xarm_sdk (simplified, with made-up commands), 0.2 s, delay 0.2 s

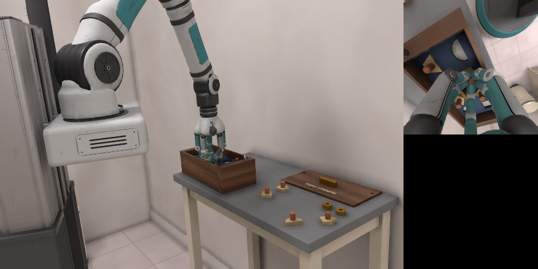R 391 310 90, 0 0 -100, -49 87 0, 12, tips 0 -14 147, 14 -5 147, 9 12 147, -8 11 148, -13 -4 147. Base. Camera 136 -840 463, 19 95 -24, 97 -21 -8
arm.set_servo_cartesian([391.3, 309.6, 90.2, -179.9, -0.2, -150.8])
arm.set_gripper_position(66)
arm.move_thumb(0.0, -13.7, 146.7)
arm.move_index(14.1, -4.8, 147.0)
arm.move_middle(8.6, 12.1, 147.1)
arm.move_ring(-8.0, 11.2, 147.7)
arm.move_little(-12.7, -3.8, 147.1)
base.move(0.0, 0.0, 0.0)

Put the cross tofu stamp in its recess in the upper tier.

arm.set_servo_cartesian([391.2, 309.5, 93.1, -179.9, -0.2, -150.8])
arm.set_gripper_position(144)
arm.move_thumb(0.0, -22.4, 146.1)
arm.move_index(21.5, -6.9, 146.4)
arm.move_middle(13.8, 19.3, 146.5)
arm.move_ring(-14.1, 19.4, 146.5)
arm.move_little(-21.1, -6.3, 146.5)
base.move(-0.1, -0.1, 0.0)
